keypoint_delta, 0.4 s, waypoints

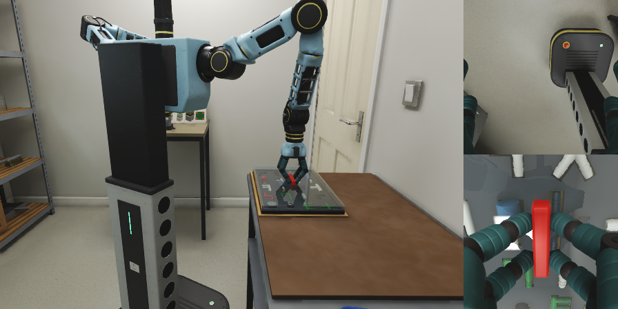R 213 368 953, 0 100 0, 100 0 1, 9, tips 19 -12 130, 19 13 131, -19 13 131, -19 -12 131. L -331 136 1480, 0 100 0, 87 0 -50, 112, tips 19 66 131, 19 -66 131, -19 -66 131, -19 66 131. Base. Camera 430, 0 29 96, 100 -1 0

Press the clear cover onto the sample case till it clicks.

R499495500458500499543500500t500475500i500526499m500526499r500475500 L500500500 B500500500
